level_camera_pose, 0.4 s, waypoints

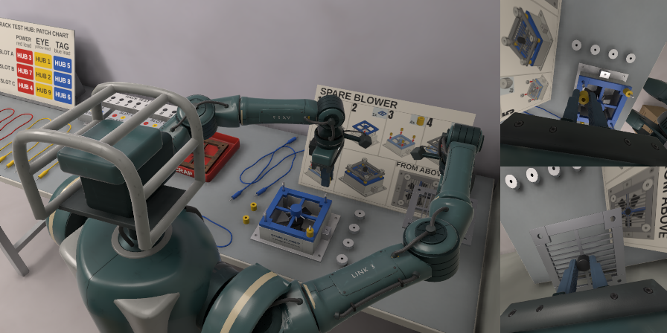R 398 823 746, 0 100 1, 43 -1 90, 22. L 140 813 857, 1 100 0, -44 1 -90, 17. Base. Camera 968, -5 66 75, 100 7 0
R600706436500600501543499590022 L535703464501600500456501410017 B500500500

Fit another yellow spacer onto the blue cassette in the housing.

R599706436500600501543499590014 L535709464501600500456501410011
